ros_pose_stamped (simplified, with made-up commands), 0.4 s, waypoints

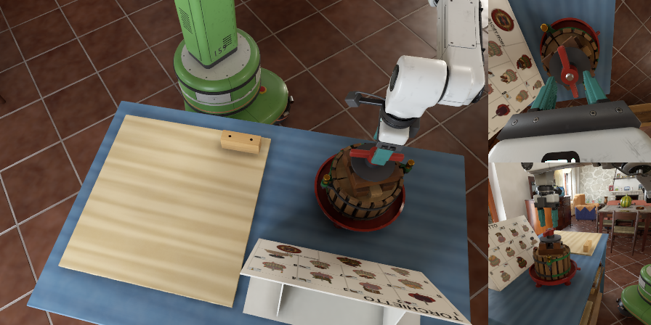R 846 -185 273, 0 0 -100, -58 81 0, 52. Base. Camera 999 -658 1014, -39 27 -88, 65 76 -5
pose: {position: {x: 0.8457, y: -0.1850, z: 0.2731}, orientation: {x: 0.305, y: -0.952, z: 0.001, w: 0.001}}
gripper: {position: 0.0518}
base: {forward: 0.0000, left: 0.0000, turn_left: 0.000}

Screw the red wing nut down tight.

pose: {position: {x: 0.8462, y: -0.1851, z: 0.2613}, orientation: {x: 0.346, y: -0.938, z: 0.002, w: 0.002}}
base: {forward: -0.0001, left: 0.0000, turn_left: 0.000}
